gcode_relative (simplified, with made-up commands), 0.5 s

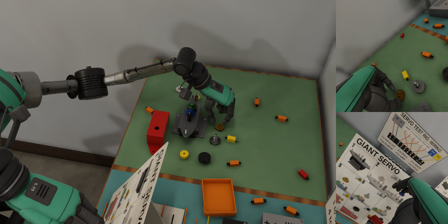R 486 -104 1053, 0 0 -100, 100 0 0, 96, tips 15 -12 123, 21 106 124, 4 106 125, -13 107 122, -28 104 102. L 706 396 837, 4 0 -100, -100 -1 -4, 9, tips 15 -29 125, 16 -63 125, 6 -44 74, -10 -40 65, -21 -39 58. Base. Camera 727 -358 1645, -16 67 -72, 98 22 -1

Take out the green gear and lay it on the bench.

T2 G91 G1 X-69.7 Y8.1 Z55.8 A0.0 B0.0 C0.0 S7.5
T2 M100 (thumb) -0.4 -1.2 -0.1
